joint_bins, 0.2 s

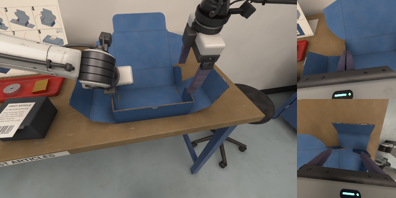R joints 122 39 -108 101 -78 81 -31, 508 -174 108, 25 1 -97, -97 1 -25, 118. L joints 114 22 -115 113 57 -72 104, 558 74 50, 71 4 -70, 5 -100 0, 2. Torso joints 205. Base. Head -6 46. Camera 149 -8 375, 69 -7 -72, -10 -99 0

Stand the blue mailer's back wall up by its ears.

126 127 128 124 131 130 125 241 123 123 120 145 92 112 158 1 128 128 128 128 128 128
